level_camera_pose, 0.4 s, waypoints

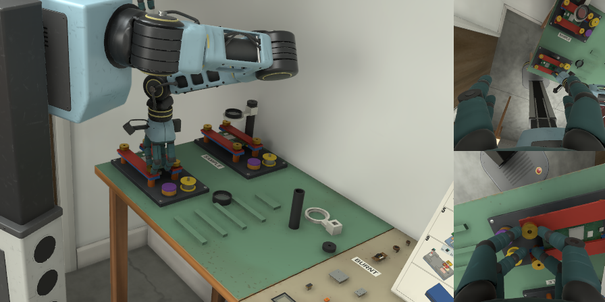R -117 691 1266, 0 100 0, -41 0 91, 20, tips 19 -17 131, 19 19 131, -19 11 129, -19 -11 129. L -232 321 1450, 0 100 0, 86 0 -50, 112, tips 19 66 131, 19 -66 131, -19 -66 131, -19 66 131. Base. Camera 759, 4 45 89, 100 -8 0
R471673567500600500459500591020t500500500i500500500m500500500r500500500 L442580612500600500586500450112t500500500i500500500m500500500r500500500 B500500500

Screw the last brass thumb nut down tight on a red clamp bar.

R471673564500600500515500599005t500516494i500474489m500485493r500515493 L442580612500600500586500449112
